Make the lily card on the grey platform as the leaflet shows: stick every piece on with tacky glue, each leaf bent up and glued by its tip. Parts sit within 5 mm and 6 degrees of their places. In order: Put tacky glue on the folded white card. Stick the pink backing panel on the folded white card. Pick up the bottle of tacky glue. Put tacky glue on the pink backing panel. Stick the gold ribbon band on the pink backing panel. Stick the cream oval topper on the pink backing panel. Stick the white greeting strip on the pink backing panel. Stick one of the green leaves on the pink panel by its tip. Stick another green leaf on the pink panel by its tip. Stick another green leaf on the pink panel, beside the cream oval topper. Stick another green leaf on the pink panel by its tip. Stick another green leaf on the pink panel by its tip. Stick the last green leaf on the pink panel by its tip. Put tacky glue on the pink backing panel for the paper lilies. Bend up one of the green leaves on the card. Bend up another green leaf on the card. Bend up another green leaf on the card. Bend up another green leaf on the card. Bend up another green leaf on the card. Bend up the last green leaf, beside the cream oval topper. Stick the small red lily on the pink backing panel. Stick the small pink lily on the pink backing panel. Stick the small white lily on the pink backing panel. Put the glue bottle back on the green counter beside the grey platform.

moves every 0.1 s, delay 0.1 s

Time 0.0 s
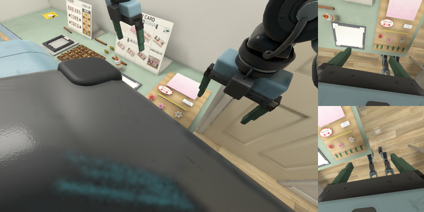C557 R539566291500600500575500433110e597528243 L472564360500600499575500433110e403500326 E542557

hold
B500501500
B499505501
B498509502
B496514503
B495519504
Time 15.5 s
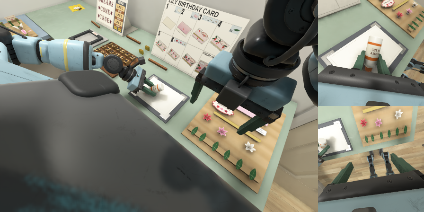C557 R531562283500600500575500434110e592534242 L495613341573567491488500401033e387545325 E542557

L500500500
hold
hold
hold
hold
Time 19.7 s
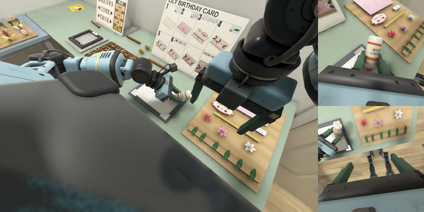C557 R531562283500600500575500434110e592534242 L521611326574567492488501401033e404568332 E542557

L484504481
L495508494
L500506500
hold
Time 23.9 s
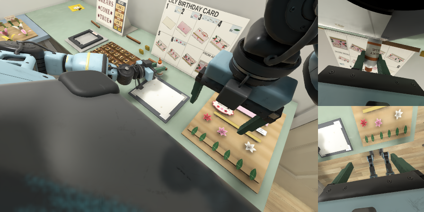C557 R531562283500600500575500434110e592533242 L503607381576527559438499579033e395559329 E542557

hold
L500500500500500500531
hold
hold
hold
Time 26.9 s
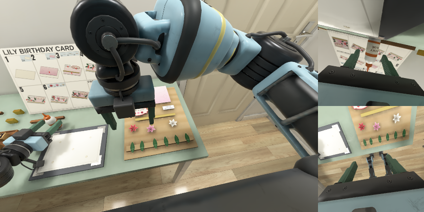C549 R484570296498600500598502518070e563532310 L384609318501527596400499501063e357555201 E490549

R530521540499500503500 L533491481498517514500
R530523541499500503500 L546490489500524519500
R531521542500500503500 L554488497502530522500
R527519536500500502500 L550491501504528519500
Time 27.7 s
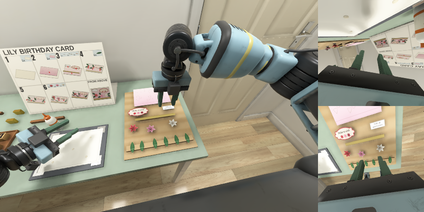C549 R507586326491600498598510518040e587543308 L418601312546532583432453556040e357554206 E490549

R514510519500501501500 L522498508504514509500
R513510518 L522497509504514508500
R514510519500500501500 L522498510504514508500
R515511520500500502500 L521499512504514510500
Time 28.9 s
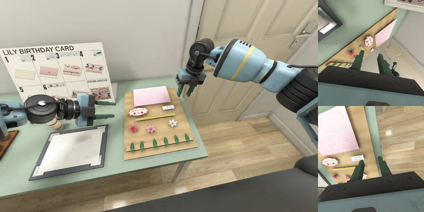C549 R530605357483599496597517518040e594553304 L456600332569562538528429565040e378526260 E490549

R501510502 L543502521501526527500
R500505500500500500500 L543504522501527528500
L541505523500526528500
L537507522499523527500
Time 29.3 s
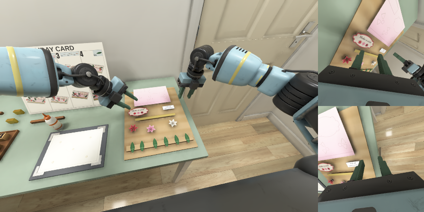C549 R530609358483599496597517518040e594554304 L475601342548586515576450541040e410519280 E490549

L532509521499519525500
L523513516499514519500e557524516
L515516511499509512500
L506516506500504506500
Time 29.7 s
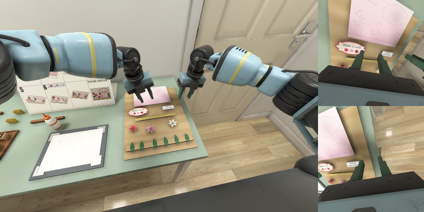C549 R530609358483599497597517518040e593554304 L487606350520598504596480519040e436527287 E490549

L502512502
L500507500500500500500
hold
hold
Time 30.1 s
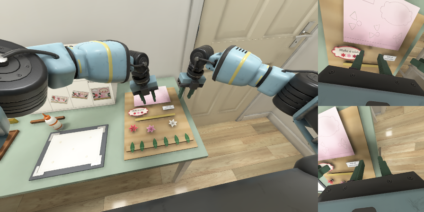C549 R530609358483599497597517518040e594554304 L488610351517599503597483517040e438530288 E490549

hold
B503503500
B509509500
B518517500
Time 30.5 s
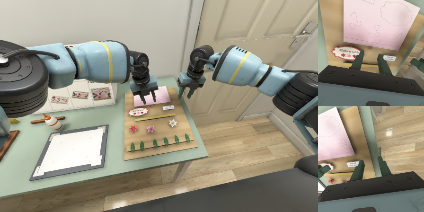C549 R530609358483598497597517518040e593554305 L488610351516599503597483517040e437530288 E490549

B525524500
B529528500
B530529500
B527526500
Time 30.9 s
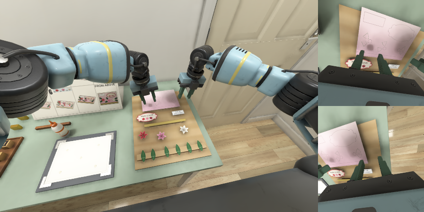C549 R530609358483599497597517518040e594554304 L488610350517599503597483517040e438530288 E490549

B520519500
B511511500
hold
hold
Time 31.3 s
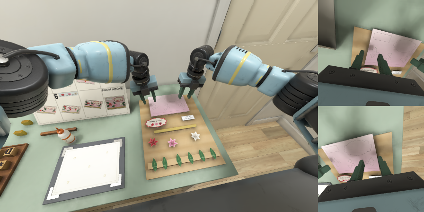C549 R531609358484599496597517518040e594554304 L488610350517598503597483517040e438530288 E490549

hold
hold
hold
hold
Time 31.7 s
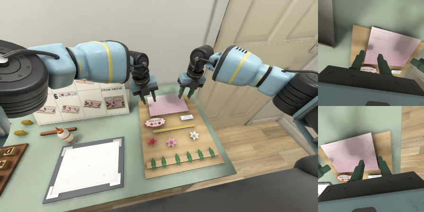C549 R530609358483599497597517518040e594554304 L488610350517599503597483517040e438530288 E490549

hold
R500503500 L501503501
R500508501 L502508502
R500514502 L503514502e501517502
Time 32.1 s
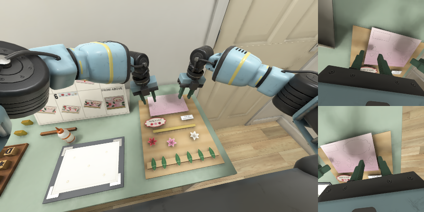C549 R530611358483599497597517518040e593555304 L489611351517599503597483517040e439532288 E490549

R499516502 L503517502500501500500
R497515501 L503516502
R496511500 L504512502
R497506499 L503507501
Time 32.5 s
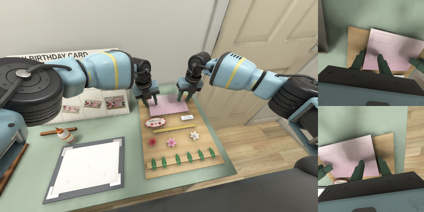C549 R529617359483599496597517518040e592558304 L490618352517599503597483516040e441538289 E490549

R498502500 L503503500
R499500500
hold
hold
R498500500 L501500501
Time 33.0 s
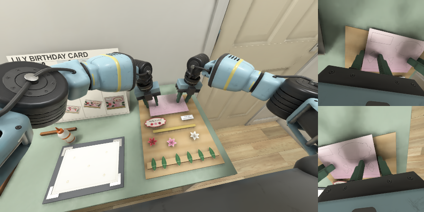C549 R529618358483599497597517518040e591558305 L491619352517599503597483516040e441539289 E490549

R495500499 L504500501
R494500499 L507500501
R493500498 L508500501
R492500498 L508500500
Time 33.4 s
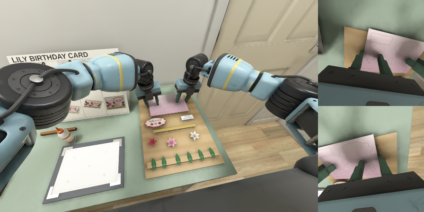C549 R528618358484599497597516517042e591558305 L492619352516599503597484517042e443540289 E490549

R492500498500499502500
hold
hold
R492497498 L508497500
R492494498 L507494499
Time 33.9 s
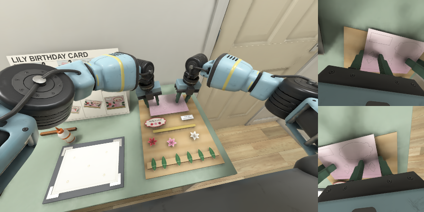C549 R528617358485599497597515518043e591558305 L492618352515599503597485517042e444540289 E490549

R491489495 L506490496
R489487491 L504487492
R485487484 L501487485
R482489476 L497489477
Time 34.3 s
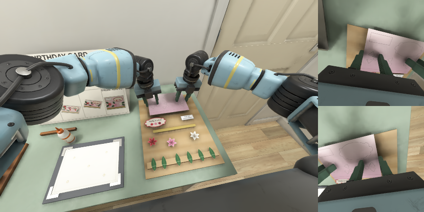C549 R526613355485599497597515518043e592556305 L490614349515599503597485517042e439534288 E490549

R478492468 L493493470
R475496463 L490495465
R474497460 L489496460e471472490
R473497458 L489496459500500497500
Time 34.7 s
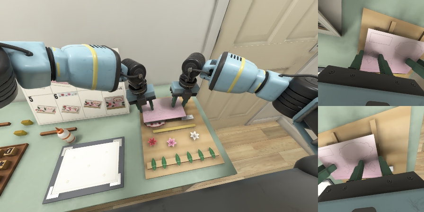C549 R519611341485599497597515518043e595556304 L483612335515599503598485516042e425521285 E490549

R474497458 L489497460
R474497460 L490497462e474485488
R476497464 L492496466e474492489
R479498469499499503507 L494497470500501497507e474497490
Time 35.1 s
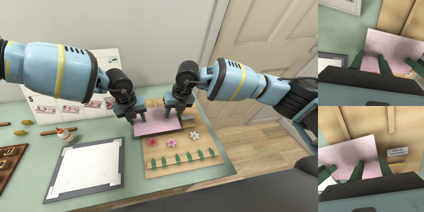C549 R512610325485599497597515518043e594557304 L475611318515599503597485517043e414513279 E490549

R482498477 L498497479e480501493
R486499484 L501498487e486505496
R490499491 L505499493
R492499496500500503500
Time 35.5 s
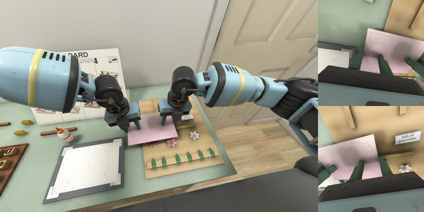C549 R508609318485599497597515518043e592557304 L472610312515599503597485517043e408513277 E490549

hold
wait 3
B499501500
B498504500
B496509500
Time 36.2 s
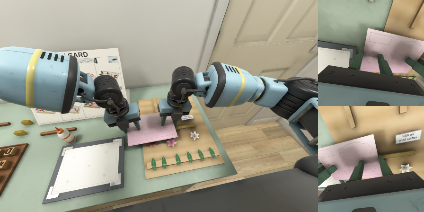C549 R508609318485599497597515518043e592557304 L472610312514599503597485517043e407513277 E490549

B494515500
B493519500
B491523500
B489527500
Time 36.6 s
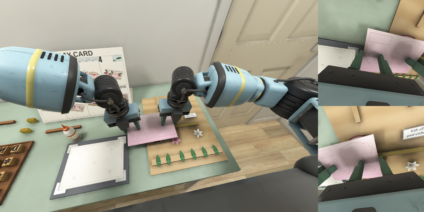C549 R508609318485599497597515518043e591557304 L472610312514599503597485517043e406513276 E490549

B488530500
R492498497 B487532500
B486534500
B486536500
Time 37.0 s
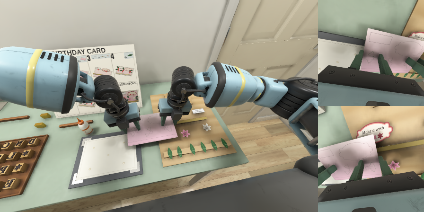C549 R508609318486599497597515518043e590557303 L472610312515599503597485517043e406513276 E490549

B486537500
B486536500
B486535500
B486534500
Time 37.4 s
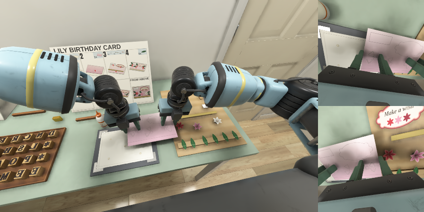C549 R509609318486599497597515518043e591557303 L472610312515599503597485517043e406513276 E490549

B487532500
B488529501
L508499501 B490525501
B492522500
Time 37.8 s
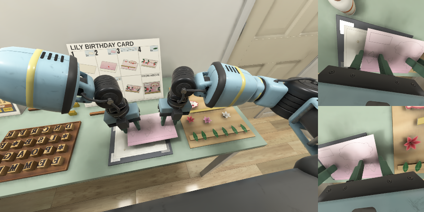C549 R509609318486599497597515518043e592557304 L472610312515599503597485517043e407514276 E490549

B493518499
B495513500
B497508500
hold
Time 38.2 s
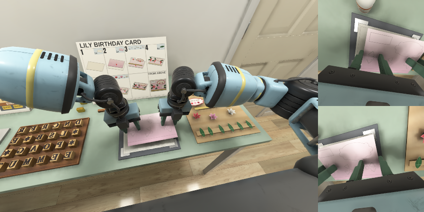C549 R509609318486599497597515518043e593557304 L472610312515599503597485517043e408514277 E490549

hold
hold
hold
hold
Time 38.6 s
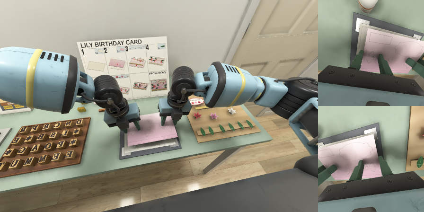C549 R508609318485599497597515518043e592557304 L472610312515599503597485517043e407514277 E490549

hold
hold
R493502498 L508502500
R492506497 L507505500
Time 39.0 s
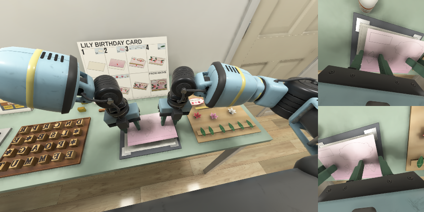C549 R508610318485599497597515518043e592557304 L472611312515599503597485517043e408514277 E490549

R491509497 L506508500
R491510497 L506510500
R492509497 L507509500
R492507497 L507506500
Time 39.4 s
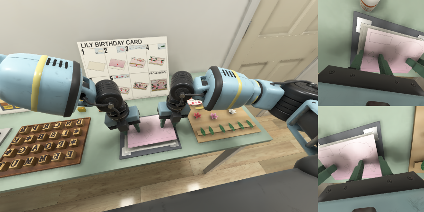C549 R508614318486599497597515518043e592560304 L472615311515599503597485517043e408516278 E490549

hold
hold
hold
R492500498 L507500501
R490501498 L505501500
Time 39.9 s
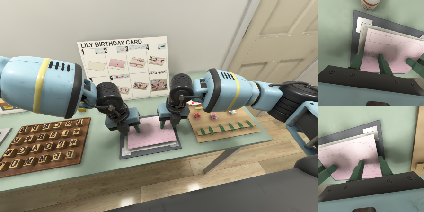C549 R507615318485599497597515518043e592560304 L471616311515599503597485517043e408517278 E490549

R489502497500501503500 L504502500
R489504497 L504503500e494508500
R489505497 L504504500500501497500e493513501
R490505497 L505505500e491513500
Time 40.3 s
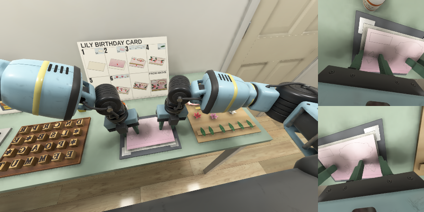C549 R506617317485599498597515517043e590561304 L470618311514599502598485517043e406519278 E490549

R491504497 L506503500
L507501500501501497500
R493500498 L508500501
hold
